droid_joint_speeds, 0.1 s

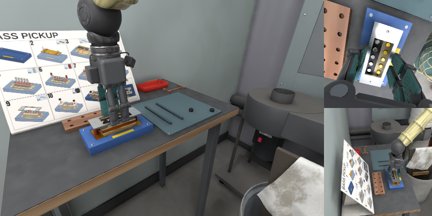R joints 143 13 5 93 -18 -51 -68, 800 -304 64, 0 -1 -100, -97 25 0, 51. Torso joints 499. Camera 455 -71 274, 55 -71 -44, -79 -62 1

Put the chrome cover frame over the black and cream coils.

[-0.01, 0.00, -0.01, 0.03, -0.01, 0.04, 0.01, 0.63, 0.000]
